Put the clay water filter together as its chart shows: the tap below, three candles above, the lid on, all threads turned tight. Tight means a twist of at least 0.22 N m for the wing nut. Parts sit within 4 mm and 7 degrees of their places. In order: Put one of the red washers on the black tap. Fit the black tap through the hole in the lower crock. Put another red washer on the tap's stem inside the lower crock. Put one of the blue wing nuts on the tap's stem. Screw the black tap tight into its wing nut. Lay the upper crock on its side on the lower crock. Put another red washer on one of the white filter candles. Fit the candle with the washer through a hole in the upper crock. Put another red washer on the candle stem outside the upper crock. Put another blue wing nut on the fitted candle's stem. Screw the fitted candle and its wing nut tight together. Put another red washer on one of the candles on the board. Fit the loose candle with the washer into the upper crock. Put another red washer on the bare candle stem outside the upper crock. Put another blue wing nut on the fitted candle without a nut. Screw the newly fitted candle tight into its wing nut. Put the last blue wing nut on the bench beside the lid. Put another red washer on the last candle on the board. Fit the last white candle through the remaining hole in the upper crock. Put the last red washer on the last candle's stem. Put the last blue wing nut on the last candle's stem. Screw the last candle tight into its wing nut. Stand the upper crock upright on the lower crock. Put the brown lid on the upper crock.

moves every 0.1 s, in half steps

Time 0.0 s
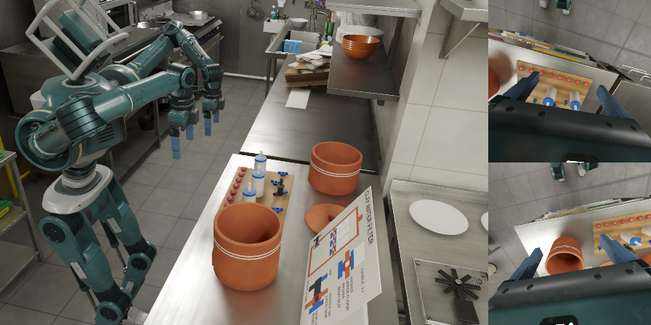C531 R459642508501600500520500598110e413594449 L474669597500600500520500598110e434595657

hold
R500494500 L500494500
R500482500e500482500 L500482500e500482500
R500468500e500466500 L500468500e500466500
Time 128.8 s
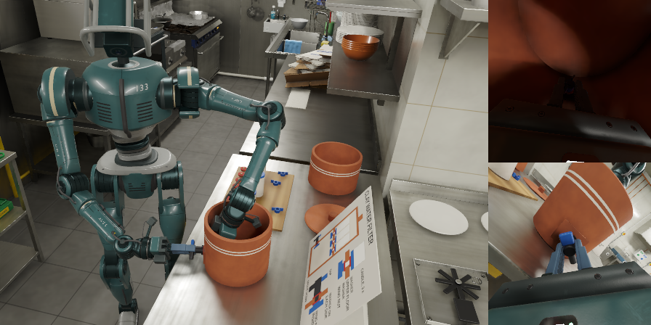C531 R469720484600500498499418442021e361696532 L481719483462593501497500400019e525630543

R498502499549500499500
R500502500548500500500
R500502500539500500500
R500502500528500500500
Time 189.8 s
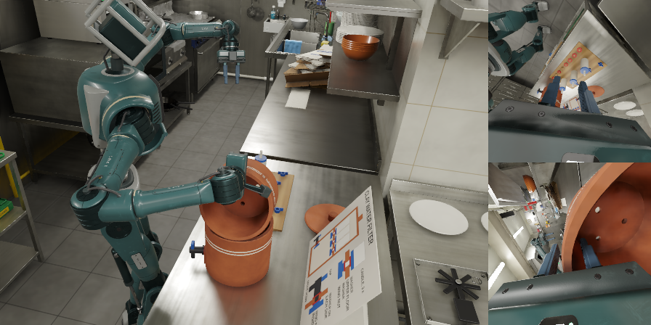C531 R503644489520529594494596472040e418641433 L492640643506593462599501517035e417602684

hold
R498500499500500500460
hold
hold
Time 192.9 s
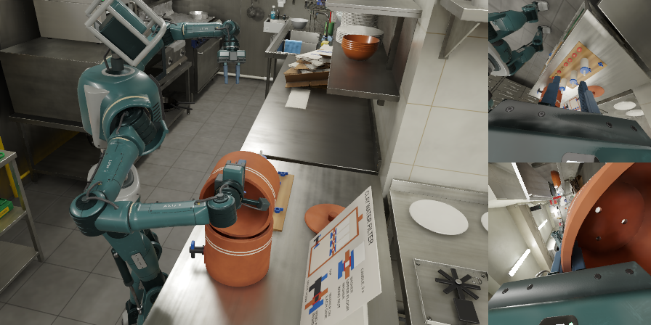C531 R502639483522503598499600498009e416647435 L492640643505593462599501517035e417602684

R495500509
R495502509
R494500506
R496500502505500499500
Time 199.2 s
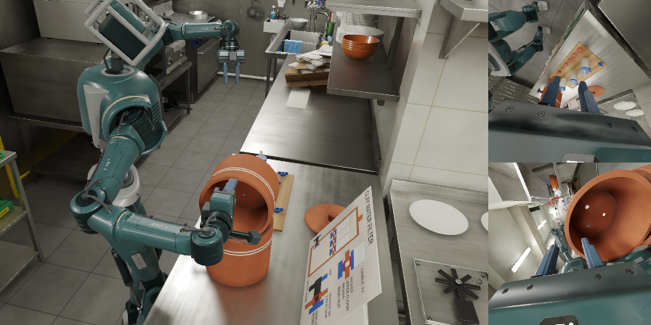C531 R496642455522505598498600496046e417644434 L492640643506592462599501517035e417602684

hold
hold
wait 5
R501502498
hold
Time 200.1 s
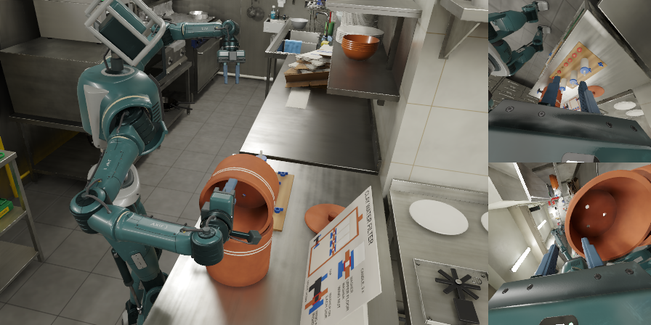C531 R496642455522505598498600496046e417644434 L492640643506593462599501517035e417602684

hold
hold
L506524494503498502505
L512552484508496502500
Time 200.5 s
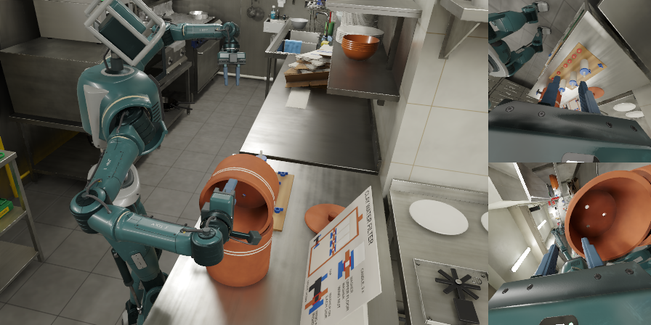C531 R496642455522505598498600496046e417644434 L493643642505593464598502518040e418602684

L520582474512496503500
L524602470516494505500
L528616468518492506500
L529620466519492504500
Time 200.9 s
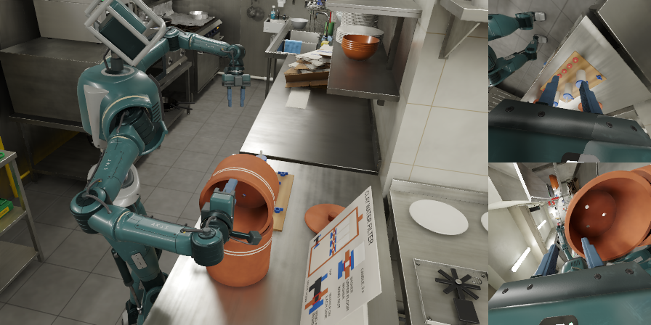C531 R496642455522505598498600496046e417644434 L498665636503597475597502523040e426606681

L530620464519492504500
L529620466519492504500e564524458
L529620466519492504500
L529618466518492501500
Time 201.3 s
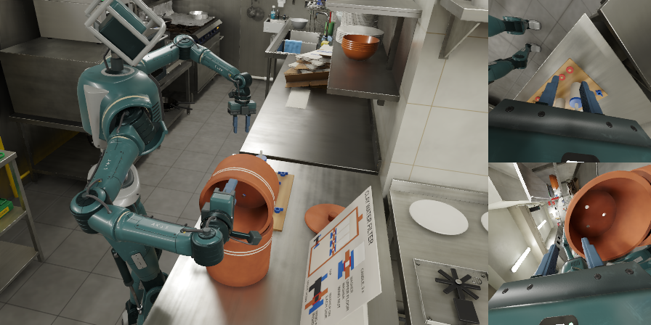C531 R496642455522505598498600496046e417644434 L504691628501599488596502528040e440612673

L526614467518492501500
L524604470515494502500
L520580477513496501500
L514556485509496501500
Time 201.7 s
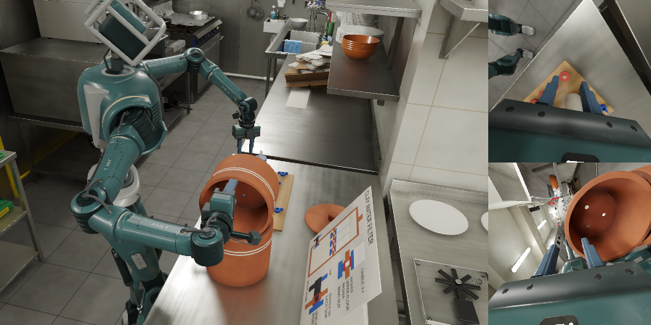C531 R496642455522505598498600496046e417644434 L509712622500600499595500532040e452622661

L508526491
L504508498
L502500501501500498500
hold
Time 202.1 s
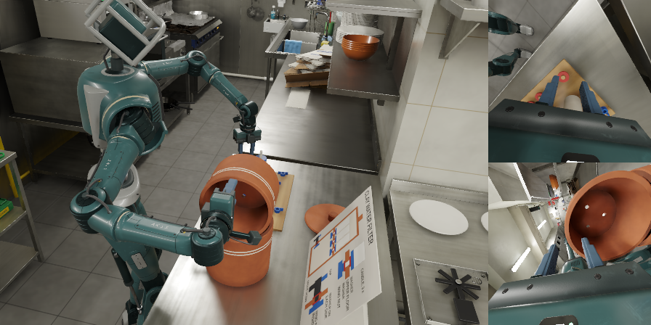C531 R496642455522505598498600496046e417644434 L510714621500600500594500533040e454624658

hold
hold
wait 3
L503500499
hold
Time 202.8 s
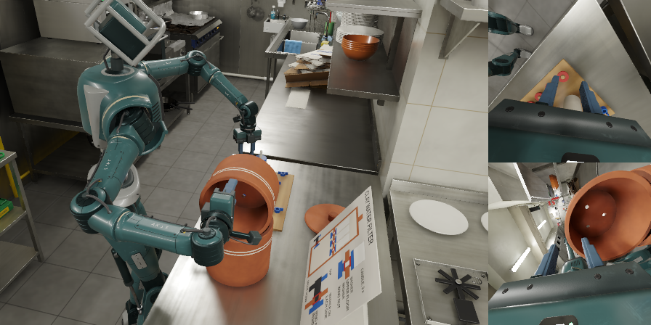C531 R496642455522505598498600496046e417644434 L510714621500600500594500533040e454624658

L501500498
hold
hold
L496516491
L492532482
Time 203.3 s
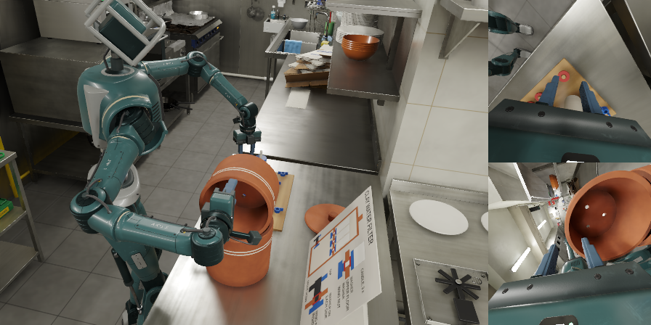C531 R496642455522505598498600496046e417644434 L510716620500600500594500533040e454625658

L490546478
L492550482
L494546490
L498536496
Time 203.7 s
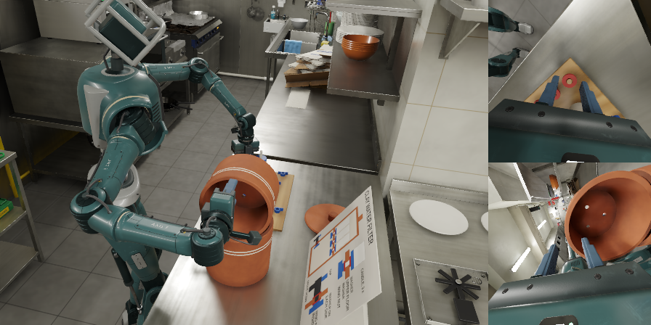C531 R496642455522505598498600496046e417644434 L508726617500600500594500533040e456631655

L498520499
L500506500
hold
L500500500500500500460
hold
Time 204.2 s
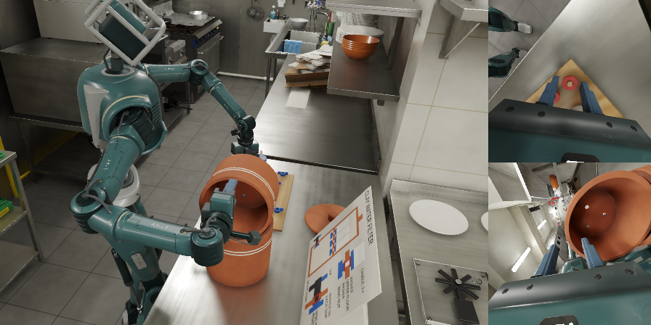C531 R496642455522505598498600496046e417644434 L508727616500600500594500533036e456632654

hold
hold
hold
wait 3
L497478501
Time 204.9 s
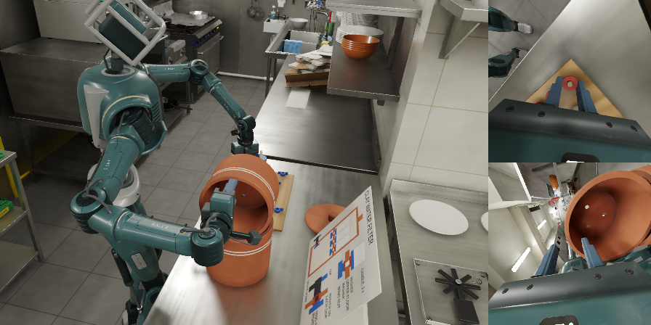C531 R496642455522505598498600496046e417644434 L508727616500600500594500533027e456632654

L493454500499504502500
L474440505493516500500
L450436510487528499500
L429426526483542497500
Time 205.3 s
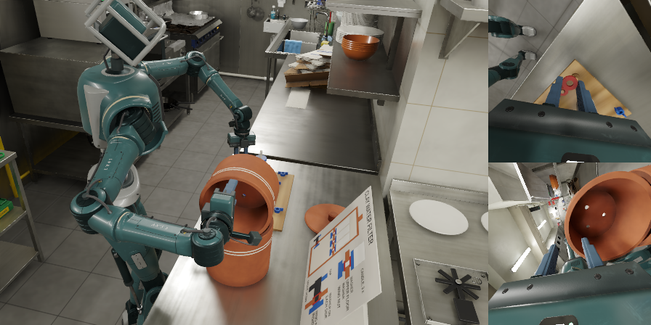C531 R496642455522505598498600496046e417644434 L502716618501600495597501523027e451624663

L418420540481554493500e410448595
L417420558482558487500
L422424570488558481500
L428430583494556478500
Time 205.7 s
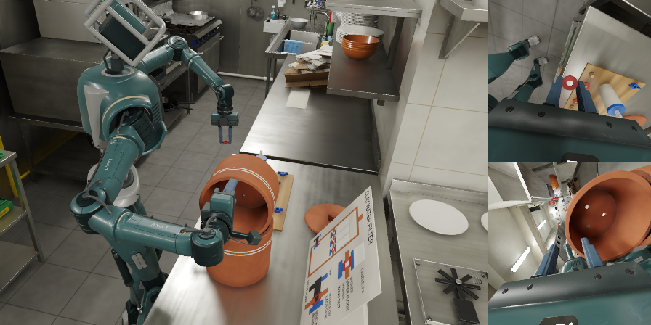C531 R496642455522505598498600496046e417644434 L486699630506598483598491482027e428615683

L433438595500554477500
L435446603505550475500
L436452609512548475500
L438458614519548476500
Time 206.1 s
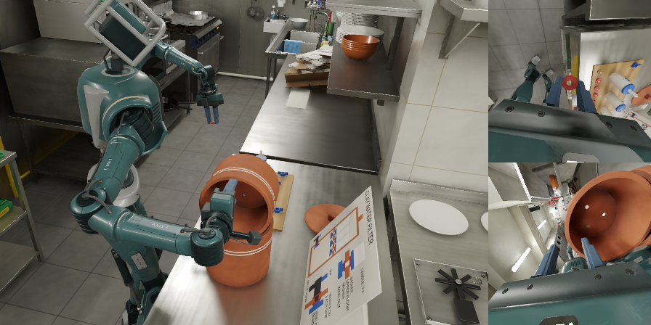C531 R496642455522505598498600496046e417644434 L472686651519597482581475447027e395617694

L439466617524548479500
L437472620531546483500
L437476620534544485500
L440480618537542489500
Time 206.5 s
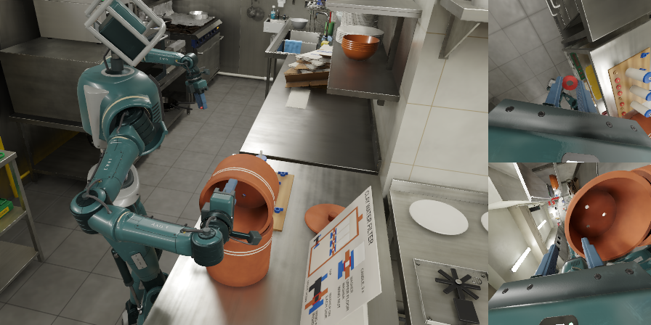C531 R496642455522505598498600496046e417644434 L459679676529596495555479419027e369627693

L444486611538540494500
L456494590532530498500e448532479
L471500566523520500500e467526485
L486500536513510501500
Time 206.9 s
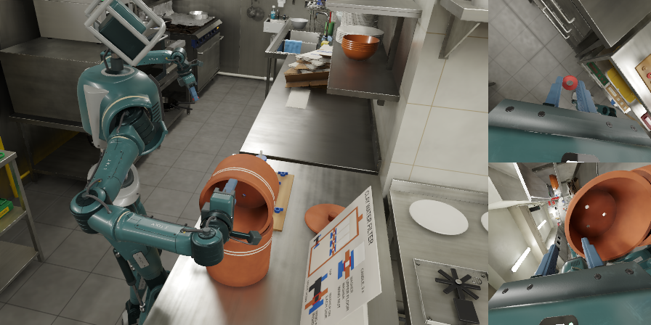C531 R496642455522505598498600496046e417644434 L450677695533594510534498406027e357634689

hold
L499500502
hold
hold
B494498493
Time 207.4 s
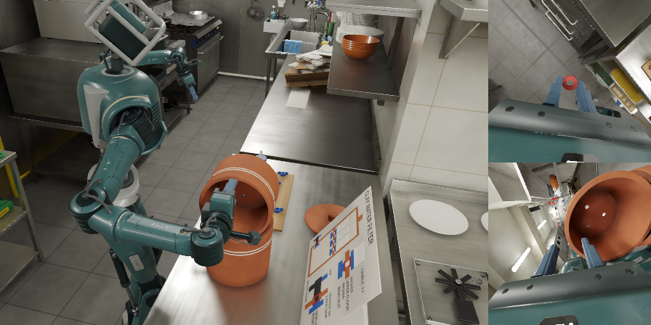C531 R496642455522505598498600496046e417644434 L449677697532594511533500406027e356635688

B483494481
B470490467
B459487455
B451485445
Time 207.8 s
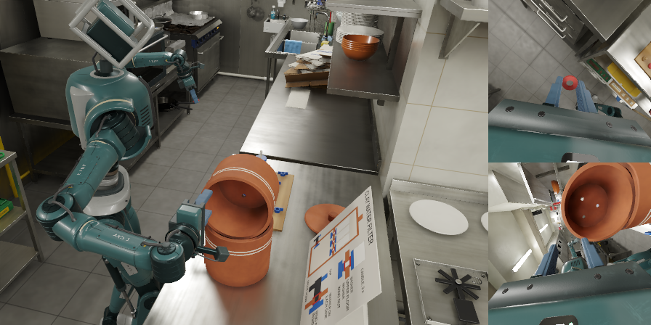C531 R482642443528505596497600496046e397644426 L451677688533594509527500404027e358635684

B444483437
B440482433
B438482431
B439482432
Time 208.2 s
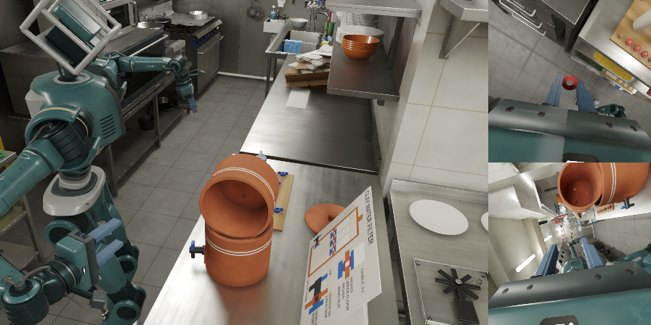C531 R430642410548505587497600496046e348644413 L453677656534594502505500400027e362635674

B443483436
B449485443
B458487453
L503502502 B469490464
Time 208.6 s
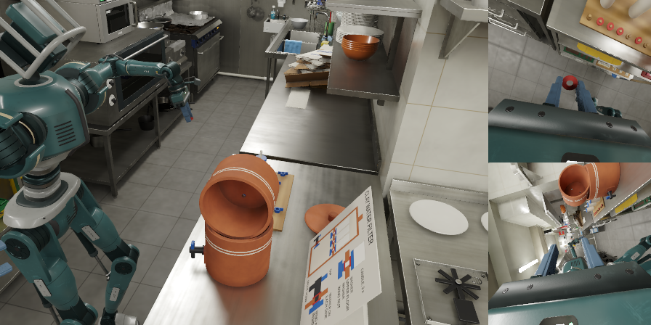C531 R384642393563505578496600497046e305644410 L449677632534594496488500401027e363635665

B481493477
B493497490
B506497491
B519492480
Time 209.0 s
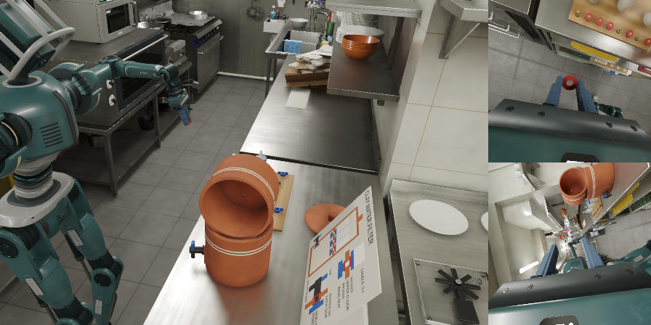C531 R373642390566505575496600497046e294644410 L449677625534594494484500401027e365635662

B531484465
B541478452
B548473443
B552471438
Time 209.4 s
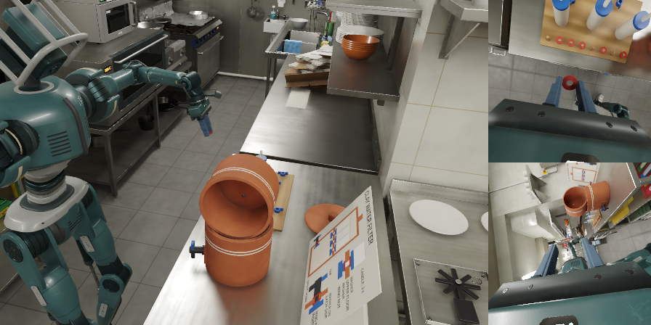C531 R369642375576505565495600498046e293644405 L476677597533594490470500404027e396635646

B553471436
B551472439
B546475446
B537480457
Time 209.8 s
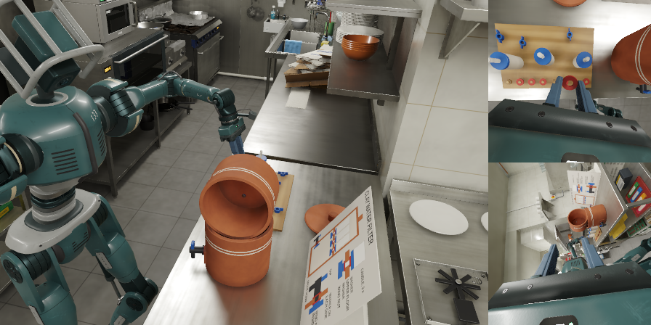C531 R360642355586505551495600499046e290644399 L505677555530594484454500411027e435634617

B526487469
B513493483
hold
hold
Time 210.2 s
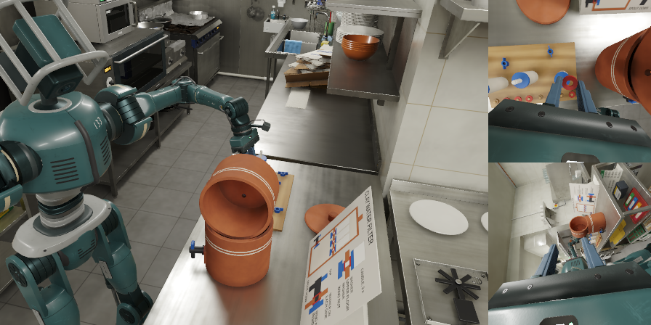C531 R355642349589505545495600499046e289644397 L513677539529594483448500414027e447635605

hold
hold
hold
R500500500
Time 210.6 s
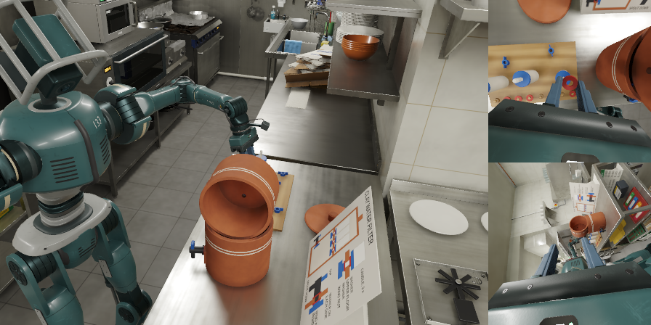C531 R355642349589505545495600499046e289644397 L512677540529594482449500414027e446635606

hold
hold
L496500514504498509500
L490504529509496519500
L489522531516492528500
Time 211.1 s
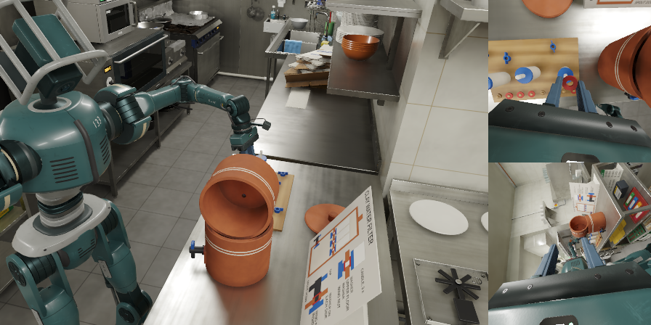C531 R355642349589505545495600499046e289644397 L511678543523596486450499414027e447634606

L489540523519490532500
L491552516519490532500
L493552508515492525500
L496546502508496514500
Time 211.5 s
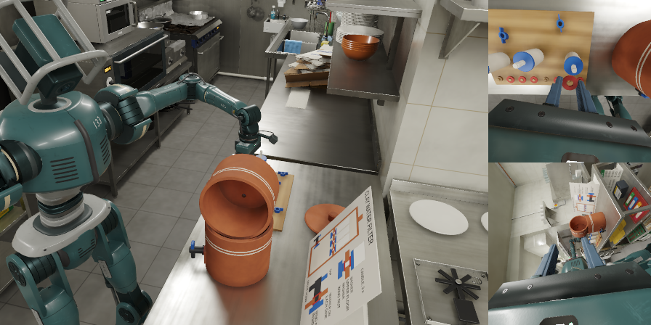C531 R355642349589505545495600499046e289644397 L509688546502600499456500410027e456629601

L499536502
L499522502
hold
hold
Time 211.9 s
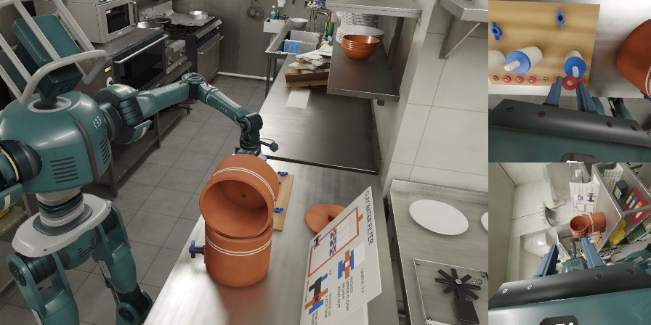C531 R355642349589505545495600499046e289644397 L509693546500600500456500410027e457628600

hold
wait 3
L507500492
L512500484
L513504482
